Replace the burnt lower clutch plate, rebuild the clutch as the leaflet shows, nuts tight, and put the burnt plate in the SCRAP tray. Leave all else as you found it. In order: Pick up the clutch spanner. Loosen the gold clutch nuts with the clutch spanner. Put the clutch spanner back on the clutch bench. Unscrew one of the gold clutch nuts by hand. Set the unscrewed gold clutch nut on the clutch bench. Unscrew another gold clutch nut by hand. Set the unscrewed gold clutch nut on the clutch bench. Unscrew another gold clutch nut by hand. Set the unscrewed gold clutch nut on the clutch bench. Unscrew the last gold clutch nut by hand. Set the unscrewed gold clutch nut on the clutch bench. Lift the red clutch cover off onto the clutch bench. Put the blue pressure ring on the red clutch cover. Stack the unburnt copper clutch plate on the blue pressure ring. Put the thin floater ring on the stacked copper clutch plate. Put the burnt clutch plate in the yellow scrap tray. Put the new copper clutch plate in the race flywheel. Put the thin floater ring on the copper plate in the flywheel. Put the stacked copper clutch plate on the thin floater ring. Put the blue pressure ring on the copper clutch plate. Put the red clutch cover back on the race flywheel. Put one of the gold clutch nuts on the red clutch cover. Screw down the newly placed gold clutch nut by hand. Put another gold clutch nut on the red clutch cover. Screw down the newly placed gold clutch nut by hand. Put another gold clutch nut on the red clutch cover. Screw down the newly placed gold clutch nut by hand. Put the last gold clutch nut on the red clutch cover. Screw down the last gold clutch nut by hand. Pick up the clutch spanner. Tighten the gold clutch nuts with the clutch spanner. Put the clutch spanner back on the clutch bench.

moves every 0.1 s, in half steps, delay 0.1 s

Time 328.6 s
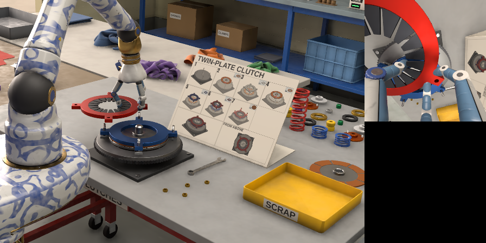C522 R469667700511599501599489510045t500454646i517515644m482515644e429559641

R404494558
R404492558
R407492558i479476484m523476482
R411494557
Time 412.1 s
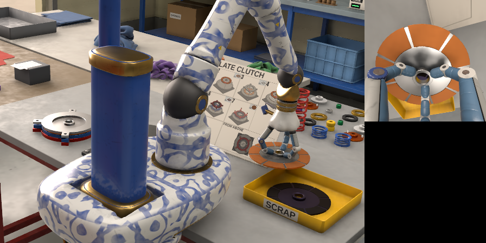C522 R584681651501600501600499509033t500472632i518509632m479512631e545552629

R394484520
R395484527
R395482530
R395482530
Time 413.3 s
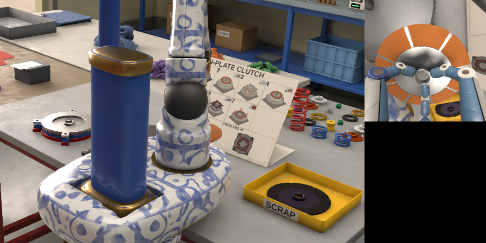C522 R518674669501600500600499509033t500471632i518509632m479512631e509543625

R395494530
R396494532
R398496530
R402496529
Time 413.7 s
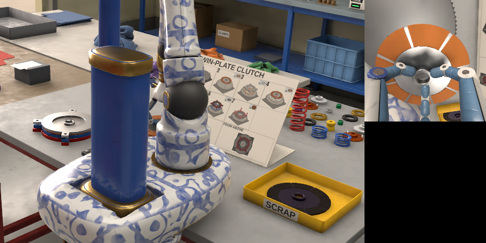C522 R496673676500600500600500509033t500471632i518509632m479512631e500545627

R412496525
R434494519
R458494513
R481496506
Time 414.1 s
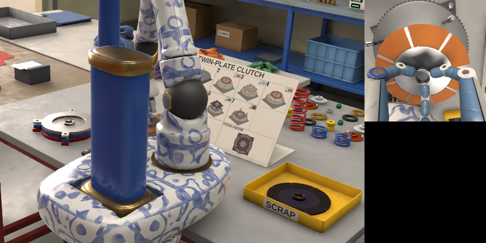C522 R479673681500600500600500509033t500471632i518509632m479512631e492548630

hold
R500496500
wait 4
R501498499
R502500496
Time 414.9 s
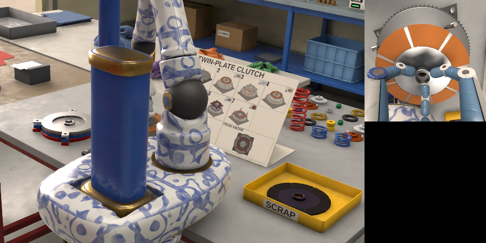C522 R477673682500600501600500509033t500471632i518509632m479512631e491548630

R500502494
R502504496
R501508499
R501508499
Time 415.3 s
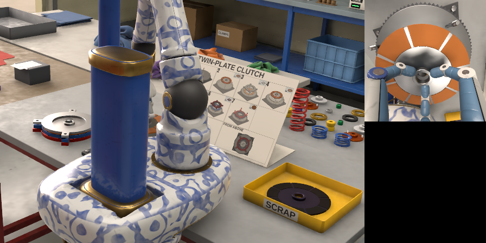C522 R478674681500600501600500509033t500471632i518509632m479512631e491549630

R500508500
R501506499
R500506500
R500508500
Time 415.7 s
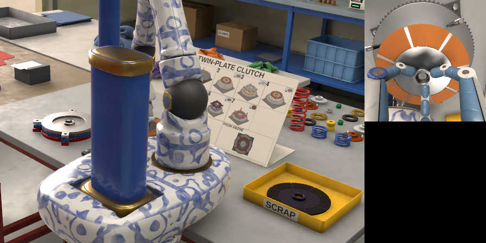C522 R478677681500600501600500509033t500471632i518509632m479512631e490550632

R500508500
R501508499
R501508499
R500508500
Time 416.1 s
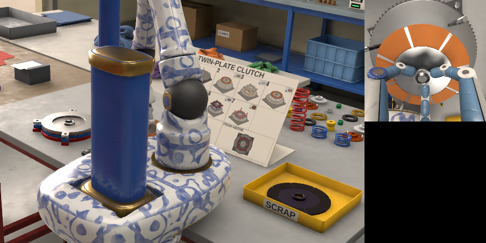C522 R478679681500600501600500509033t500471632i518509632m479512631e489551634

R500506500
R500506500
R500508500
R500508500
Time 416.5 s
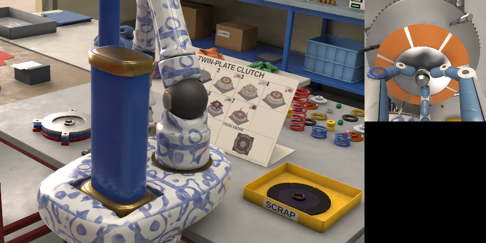C522 R478682681500600501600500509033t500471632i518509632m479512631e489552635

R500506500
R501506499
R503508500
R501508501
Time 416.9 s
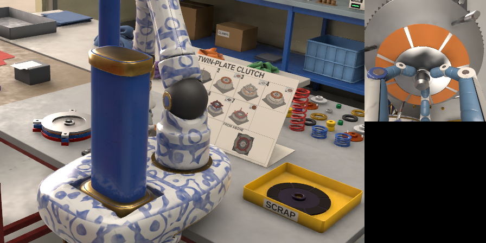C522 R478684681500600501600500509033t500471632i518509632m479512631e488553637

R500508500
R500508500
R500506500
R501506501
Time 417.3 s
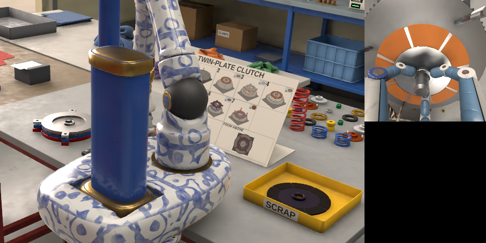C522 R478687681500600501600500509033t500471632i518509632m479512631e488555639

R503508500
R503508500
R500504500t500517490m522489483
R500496500
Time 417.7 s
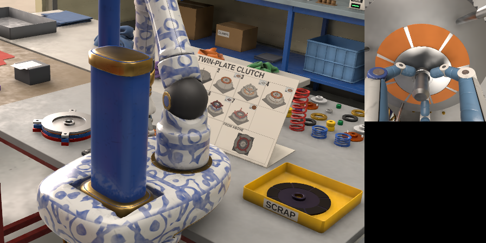C522 R478688681500600501600500509033t500471632i518509632m478512631e487556640

hold
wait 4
R501500501t500509496i489493493m512494493
Rt500500499i499500500m501500500
Rt500499501i501500500m499500500
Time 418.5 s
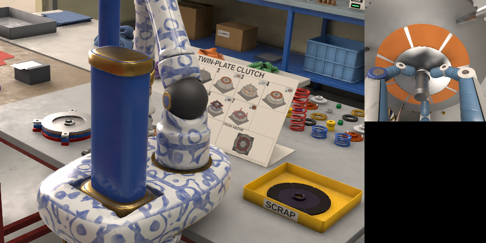C522 R478688681500600501600500509033t500471632i518509632m478512632e487556640

Rt500499503i501501500m499501500
Rt500499503i502501500m499501500
Rt500498505i502501500m499501500
R501502499t500496505i503501500m498501500
Rt500494506i502501500
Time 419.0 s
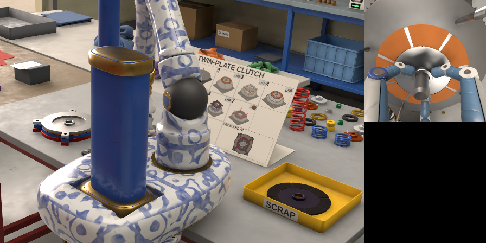C522 R478688681499600501600501509037t500470634i520510632m476514632e488555640

Rt500496502
Rt500498500
Rt500498499
Rt500498499
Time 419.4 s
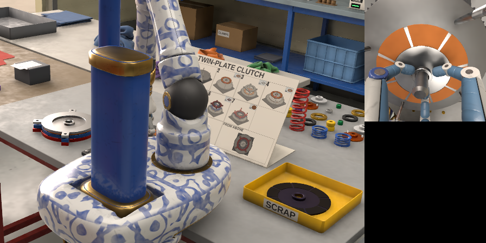C522 R478688681499600501600501509041t500469635i522511632m475514632e488555639

Rt500496500
Rt500493502
Rt500495501
Rt500494502
Rt500497501
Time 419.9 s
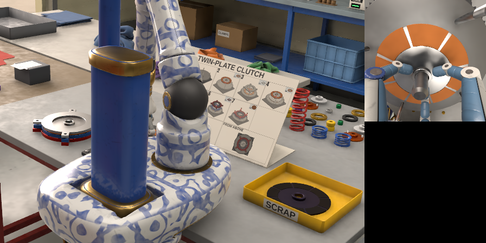C522 R478688681499600501600501509044t500464633i522511632m474514632e488555640

Rt500496502
Rt500498501
Rt500496502
Rt500498501
Rt500497502
Rt500499501
Rt500497502
Rt500499501
Rt500497502
Rt500499501
Rt500497502
Rt500499501
Rt500497502
Rt500499501
Rt500498502
Rt500499501
Rt500498502
Rt500499501
Rt500497502
Rt500499500
Rt500497502
Rt500499501
Rt500498502
Rt500500501
Rt500498502
Rt500499500
Rt500497502
Rt500499501
Rt500498502
Rt500500501
Rt500498502
Rt500499500
Rt500497502
Rt500499500
Rt500498502
Rt500500501
Rt500498502
Rt500500501
Rt500498502
Rt500499500
Rt500497502
Rt500499500
Rt500498502
Rt500500501
Rt500498502
Rt500499501
Rt500497502
Rt500499500
Rt500497502
Rt500499500
R499500499t500501500i499500500m501500500
R499486499t500494506i507505502m494504506
R500466500t500489508i515510513m490506512
R501440499t500488510
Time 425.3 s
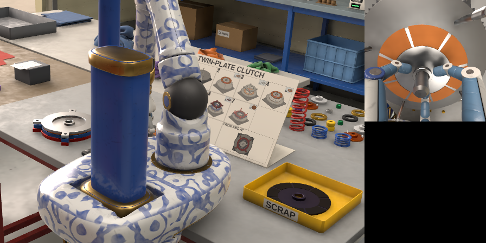C522 R478686681499600501600501509051t500461637i525513634m472516636e488555639

R500424500t500494507i512507510m491505508
R500434500500500500500t500499505
R501454501t500503501
R501476501t500502500i500501500
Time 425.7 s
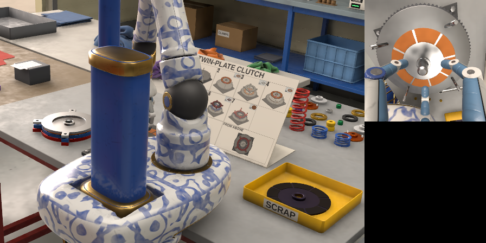C522 R478672681499600501600501509076t500453646i540522647m461523646e491548630

Rt500501500
R499498499
hold
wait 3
B498502500
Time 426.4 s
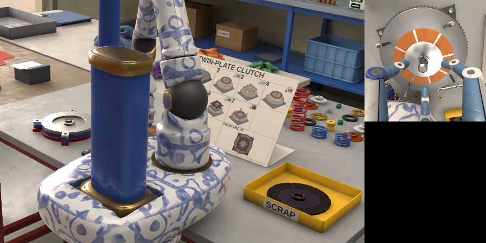C522 R478670681499600501600501509075t500454646i539523646m460523646e492547628

B494506500
B491509500
B488512501
B485515501
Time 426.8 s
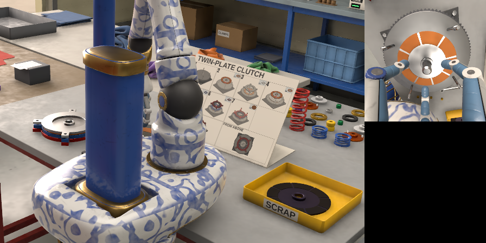C522 R474670681499600501600501509075t500454646i539523646m460523646e489547627

B483518500
B480521500
B478523501
B476525501
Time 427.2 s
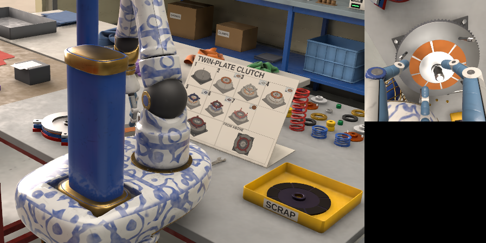C522 R463670680499600501600501509075t500454646i539523646m460523646e479547627

B474527501
B472529501
B470530501
B469531501
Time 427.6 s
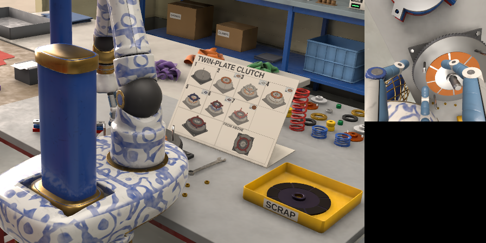C522 R446670679499600501600501510075t500454646i539523646m460523646e463547626

B469531501
B469532501
B469532501
B469532501
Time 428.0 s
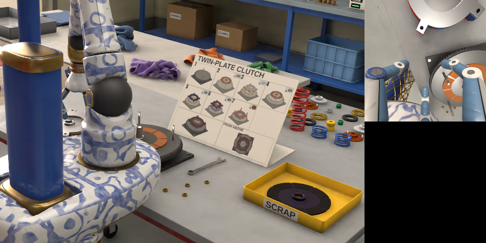C522 R428670677499600501600501510075t500454646i539523646m460523646e444547625

B470531501
B471530501
B472529501
B474527501
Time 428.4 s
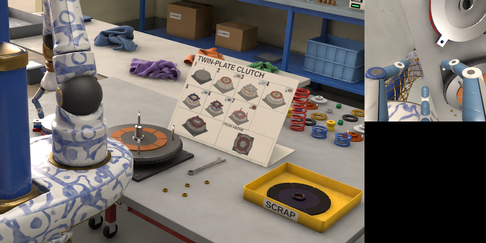C522 R409670676499600501599501510075t500454646i539523646m460523646e426547623

B476525501
B478522500
B480520500
B483518501
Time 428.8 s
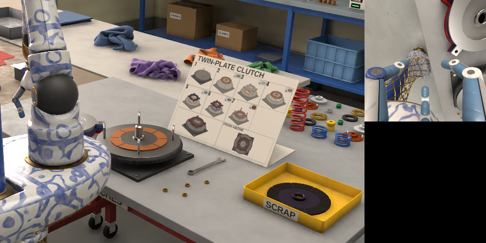C522 R395670675499600501599501510075t500454646i539523646m460523646e411547622

B485515501
B488512500
B492509500
B495505500
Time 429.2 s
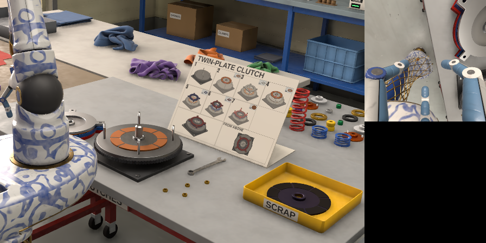C522 R387670674499600501599501510075t500454646i539523646m460523646e402547622

hold
hold
hold
hold
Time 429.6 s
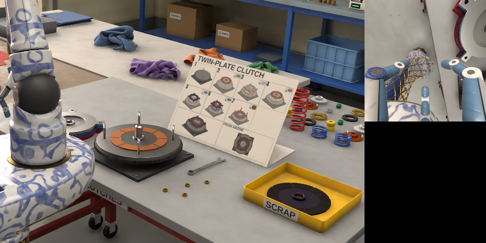C522 R385670674499600501599501510075t500454646i539523646m460523646e400547621

hold
hold
hold
R509502516500502500500
R519504537500506500500
